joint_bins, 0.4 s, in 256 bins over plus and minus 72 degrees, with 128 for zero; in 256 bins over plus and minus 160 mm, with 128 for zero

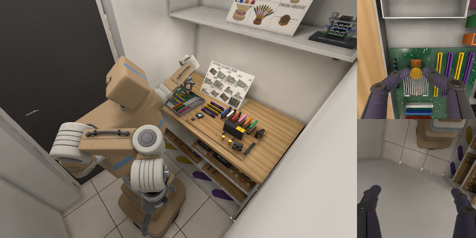R joints 153 4 -146 69 -85 71 35, 404 -243 379, 0 0 -100, 0 100 0, 126, tips 0 -74 146, 0 74 147. L joints -29 108 -117 70 65 25 -168, -64 733 73, 0 0 -100, -27 -96 0, 18, tips 0 17 146, 0 -18 146. Torso joints 479. Base. Camera 560 -347 953, -40 59 -70, 84 54 -3

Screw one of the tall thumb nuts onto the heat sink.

128 128 128 128 128 128 128 255 128 128 128 128 128 128 128 128 128 128 128 128 128 51 128 138 131 128 113 132 128 128 128 128
